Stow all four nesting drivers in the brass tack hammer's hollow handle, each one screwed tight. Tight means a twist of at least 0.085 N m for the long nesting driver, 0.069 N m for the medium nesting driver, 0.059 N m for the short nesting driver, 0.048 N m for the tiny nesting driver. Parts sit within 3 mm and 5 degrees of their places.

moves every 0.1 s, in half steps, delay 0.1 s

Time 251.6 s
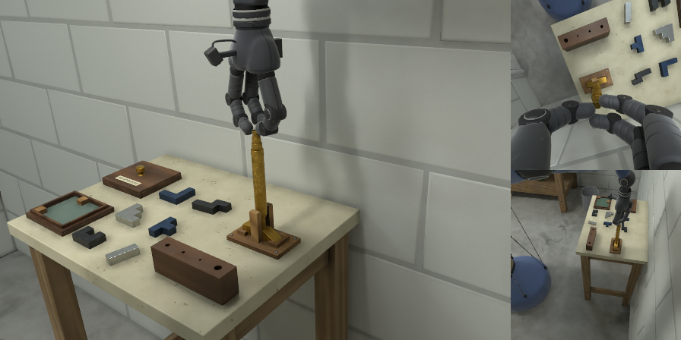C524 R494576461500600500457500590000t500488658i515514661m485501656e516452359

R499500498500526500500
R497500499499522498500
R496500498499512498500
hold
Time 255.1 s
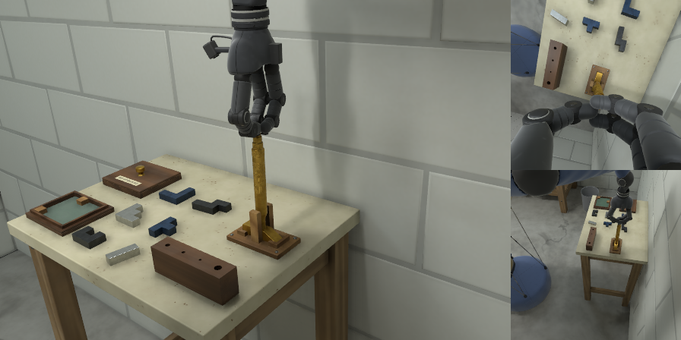C524 R493576460499600500545501589000t500492658i515501657m485501657e522460358

R500498500500498500500t500486502i500514502m500513502
R500498500502490499500t500486503m500511502
R502498503502480499500t500490502i500516505m500513502
R504498507500456500500i500519506
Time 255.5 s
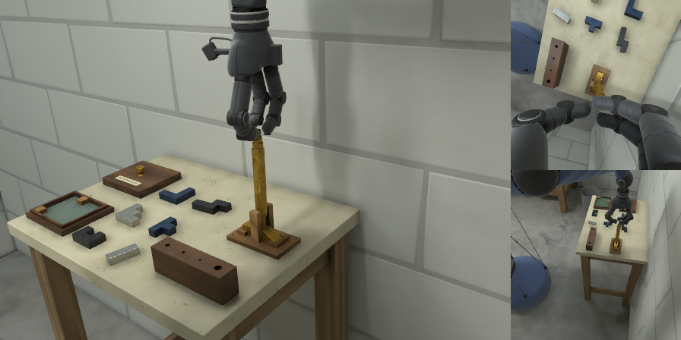C524 R493577459499600500537500593009t500478659i515504654m485515659e522460357

R505496508500432500500t500499499i500523508e482480512
R504496509500422500500i500527508e479472511
R503500508501420497500i500521506e480478513
R499498506502420499500i500502501e480480510
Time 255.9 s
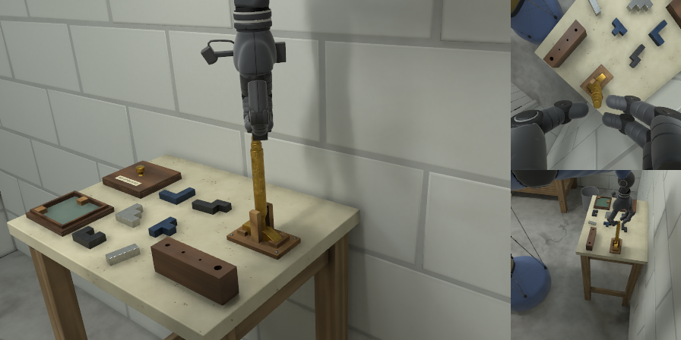C524 R494577461499600499490501599024t500478659i515527661m485521660e519456359

R498496504500426500500i500492499
R497496502500456500500i500490498
Ri500493498
R497498499
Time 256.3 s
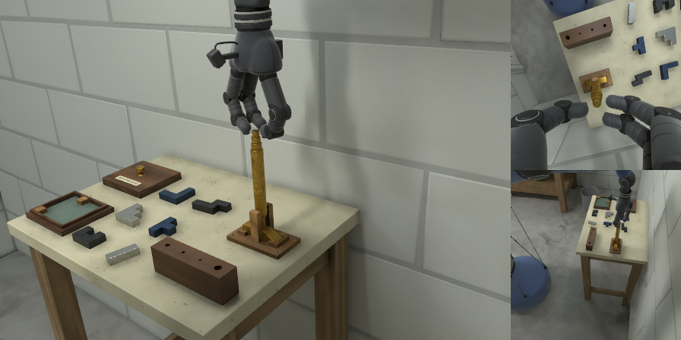C524 R495577462500600500449500586022t500477658i515523661m485521660e515451360

R497498499500500500500
hold
hold
R494498499t500503500i500496500m500495500
Ri500495500
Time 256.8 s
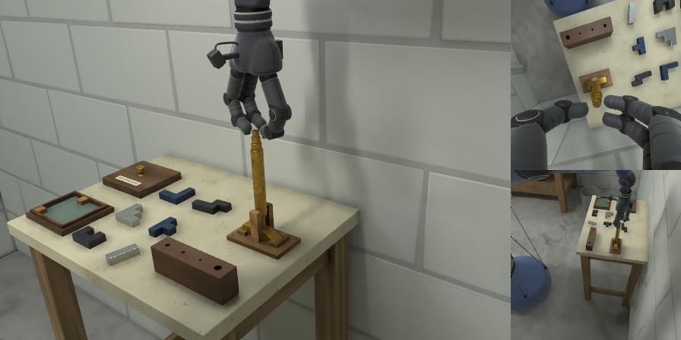C524 R494577462499600500449500586020t500478659i515520660m485520660e515451360

Rt500504500i500495500m500495500
R497498499t500504500i500495500m500494500
Ri500495500m500495500
Rt500504500i500495500m500494500
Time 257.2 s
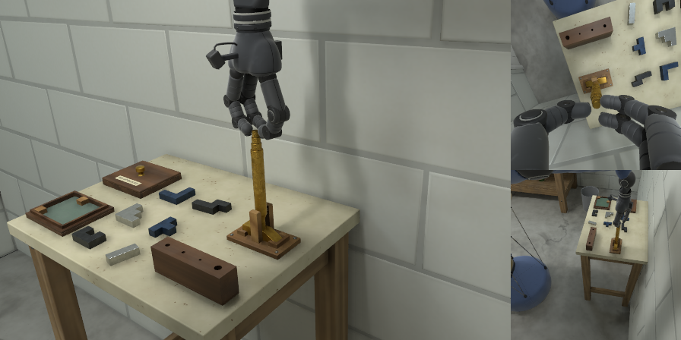C524 R494577462499600500449500586009t500483659i515514660m485513661e515452360

Rt500504500i500500499m500494500
Rt500504500i500501500m500495500
Rt500501498i500497498m500499498
Rt500505496i500492497m500497497
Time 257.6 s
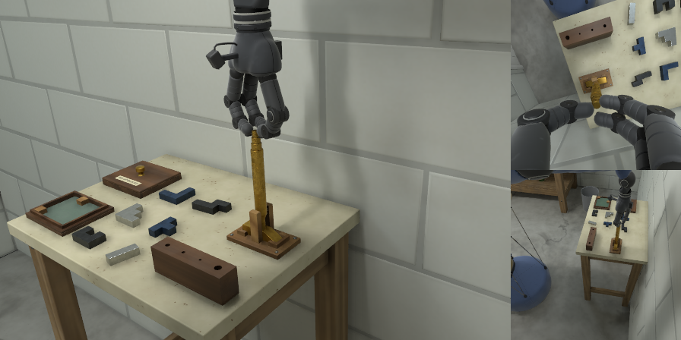C524 R494577462499600500449500586003t500486659i515514660m485508660e515452360

Rt500505496m500497497
Rt500503498i500493497m500498499
Rt500505498i500492497m500498500
hold
R497498499500504500500
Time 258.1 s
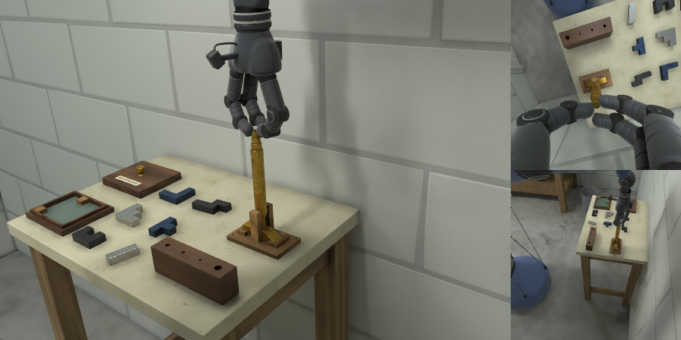C524 R494577462499600500449500586001t500486658i515514661m485505658e515452360

R497498499500510500500
R499498498499518498500
R498498497499524498500i500491496m500499500
R496498498500528500500t500506497
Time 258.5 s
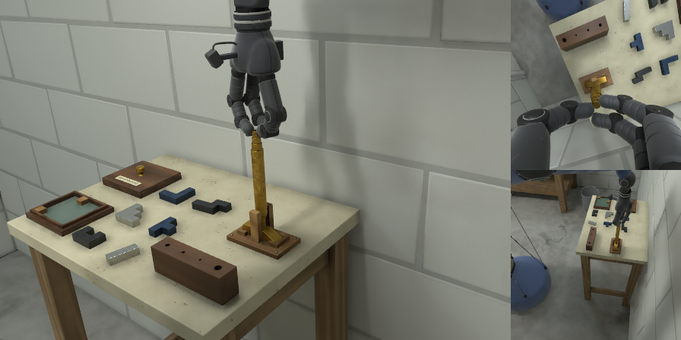C524 R494577462500600499460501592000t500486659i515514661m485504658e516453360

R498498497500528500500t500507496i500490495m500498499e506512501
R498498497500516500500
Rt500508495i500489494m500498498
Ri500488494
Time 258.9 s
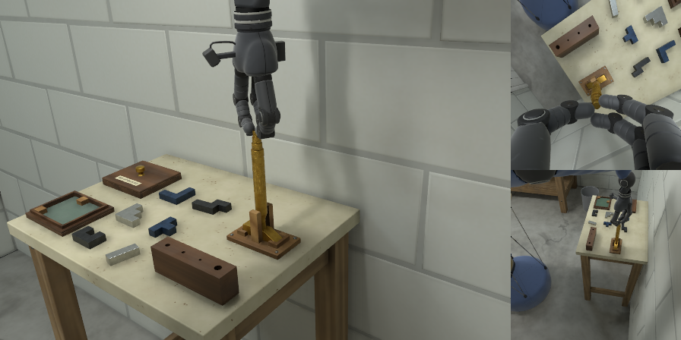C524 R494577461499600499472500596000t500486658i515514661m485502656e517454359

Rt500509495i500487494m500498499
R497498499502502499500t500511493i500486492m500497498
R497498499500512500500i500485492m500497498
R499500498499522498500t500512493i500484492m500496499
R499500498499524498500m500497499
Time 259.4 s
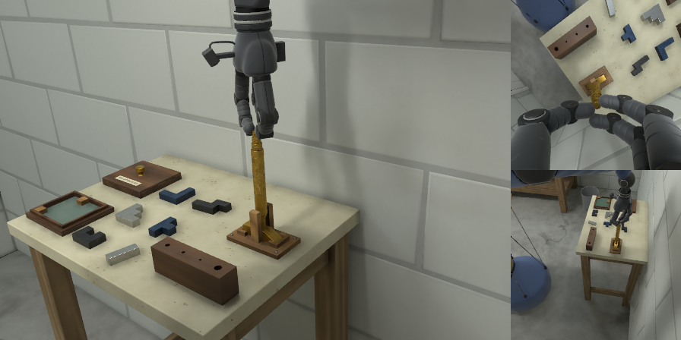C524 R494577461500600500481500598000t500487658i515514661m485500656e518455359

R498500497500520500500
hold
hold
R497498499
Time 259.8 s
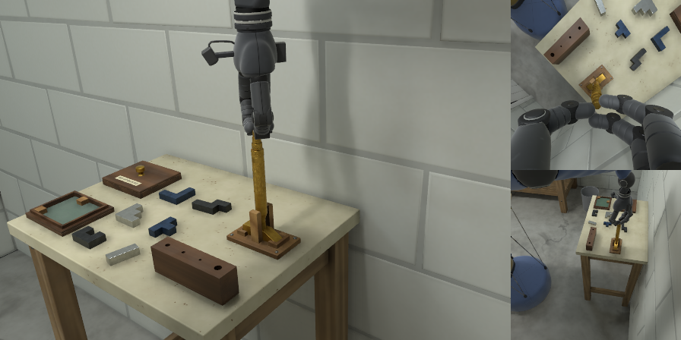C524 R494577461499600500489500599000t500487659i515514661m485500656e519456359

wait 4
Ri500483490
hold
hold
Rt500511494i500485492
Rt500505497i500492496m500499499
Rt500499500i500499500m500501500
R499500498t500498500i500502500m500502500
Rt500497500i500503500m500503500
Rt500496500i500505500m500504500
Rt500492500i500509500m500515502
Rt500485501i500516499m500523503
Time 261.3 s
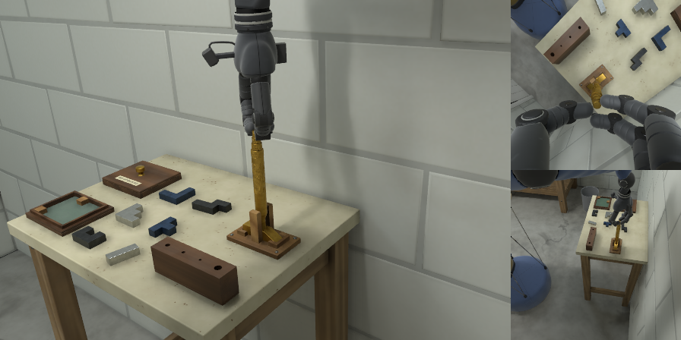C524 R495577461499600500490500599003t500484659i515516661m485503656e519456359

Rt500481503i500521505m500522505
Rt500482510i500518512m500524512
Rt500486511i500509508
Ri500505505m500511507
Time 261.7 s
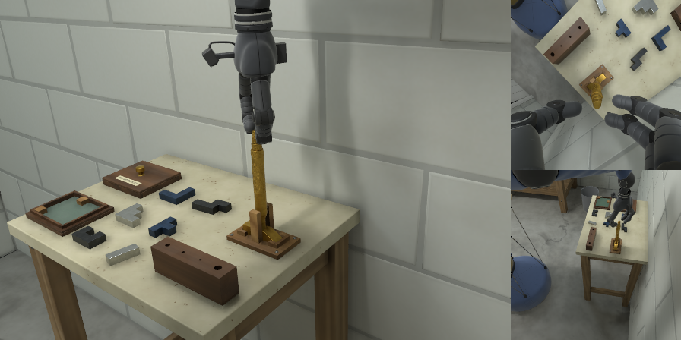C524 R495577461499600500490500599052t500462666i515540670m485532666e519456359

Rt500494504m500507504
Rt500499501
hold
Rt500501499
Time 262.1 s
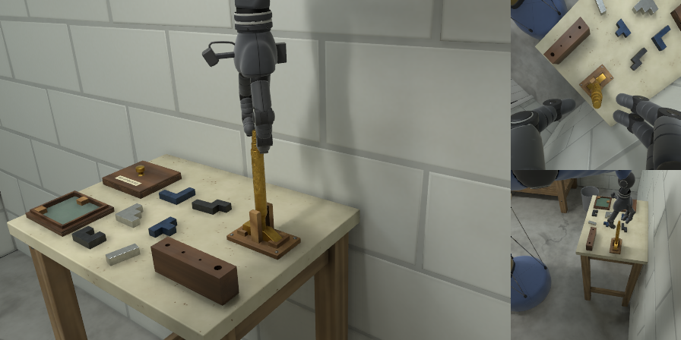C524 R495577461499600500490500599064t500455672i515543672m485542672e519456359

Rt500501499
R497496499t500500499
hold
R497486499
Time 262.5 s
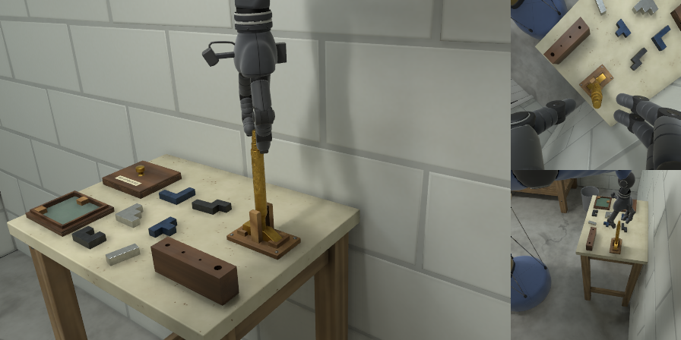C524 R495577461499600500490500599064t500456671i515543672m485542672e519456359

R497472499
R493452497
R490434492
R482424480e492460484
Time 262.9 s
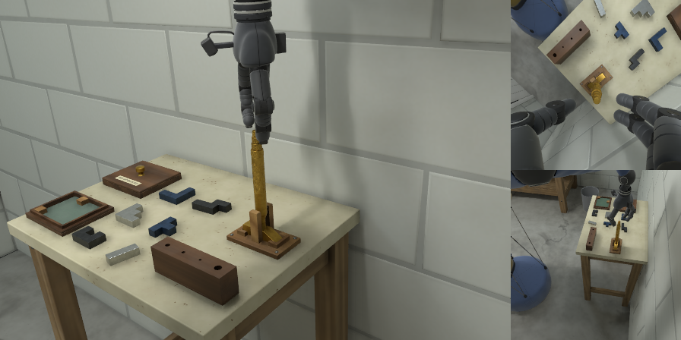C524 R494570461499600500490500599064t500456671i515543672m485542672e518451356

R469420467e495454474
R463426462e496456472
R466438462e485444474
R471452471e481448481
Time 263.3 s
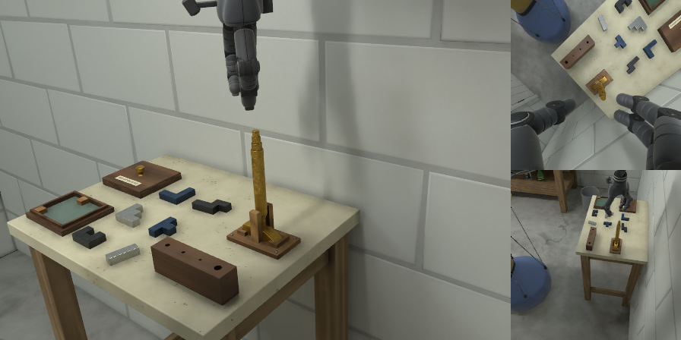C524 R489555455500600501490499599064t500456670i515543672m485542672e518442351

R477464479e490470488
R487480487498502501500
hold
hold
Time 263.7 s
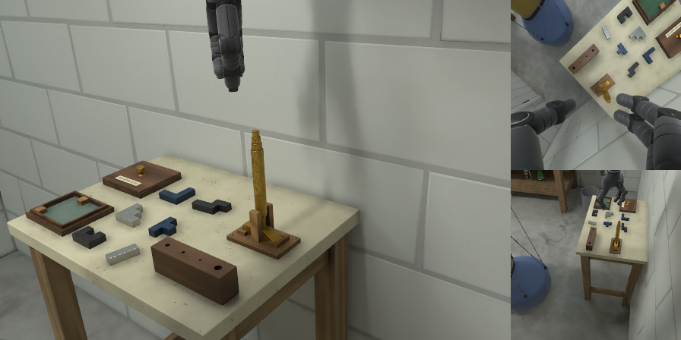C524 R485547449500600500491500600064t500456670i515543672m485542672e516434346

hold
R494496499
hold
hold
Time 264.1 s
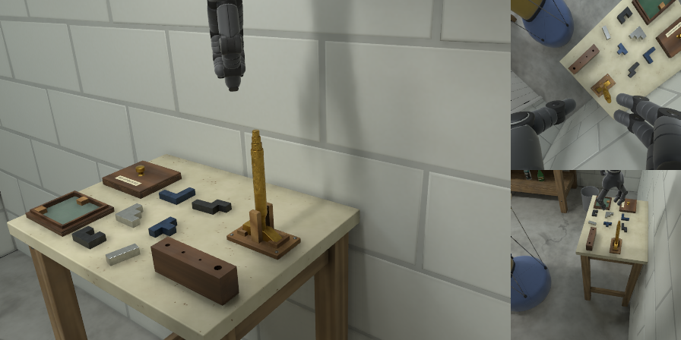C524 R485547450499600500491500600064t500456670i515543672m485542672e516434346

R494498499
hold
hold
R497496499
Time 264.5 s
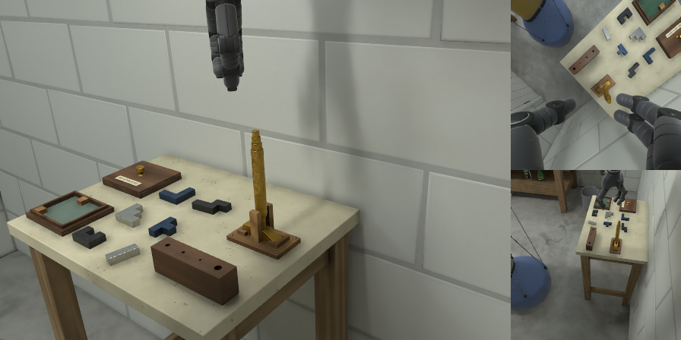C524 R485547449499600500490500600064t500456670i515543672m485542672e515434346

hold
hold
hold
hold
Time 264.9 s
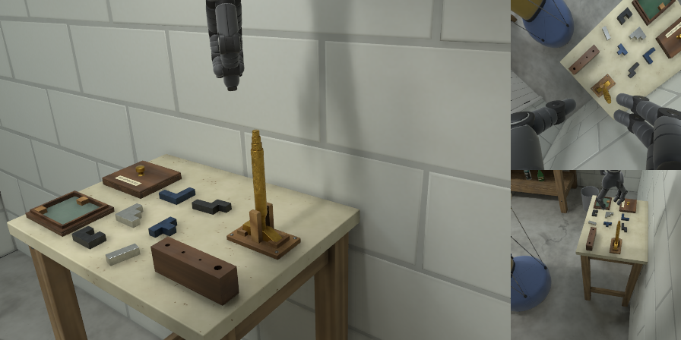C524 R485547449499600500490500600064t500456670i515543672m485542672e515434346

done
